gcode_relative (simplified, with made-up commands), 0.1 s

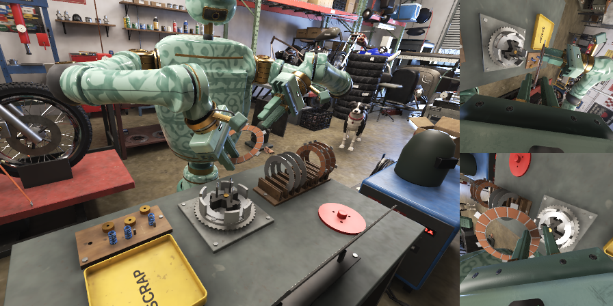R 518 -88 1056, -12 56 -82, 66 -58 -48, 27. L 461 29 1129, 18 -77 -61, 13 -60 79, 20. Base. Camera 951 -299 1304, -81 39 -43, 40 91 6

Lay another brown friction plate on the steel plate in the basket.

T1 G91 G1 X0.4 Y-2.9 Z-4.6 A-3.0 B-0.4 C0.0 S0.0
T2 G91 G1 X-1.4 Y7.5 Z-4.3 A3.8 B0.7 C0.1 S19.5
